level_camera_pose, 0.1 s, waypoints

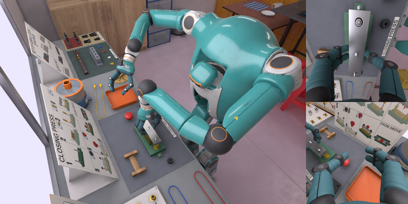R -176 651 721, -34 59 -73, -92 -5 38, 40, tips 0 -29 145, 12 28 146, -12 28 146. L -27 728 550, 0 100 -1, 87 0 49, 33, tips 0 25 145, 12 -25 146, -12 -26 147. Base. Camera 809, -1 71 70, 100 1 0
R456663430466559427408495538040t500500500i500500500m500500500 L493682387500600499587500549033t500500500i500500500m500500500 B500500500

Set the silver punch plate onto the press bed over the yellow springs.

R460664429469565431405477520035t500501501i500499501m500498501 L493681387500600500587499549038t500503500i500497500m500497500
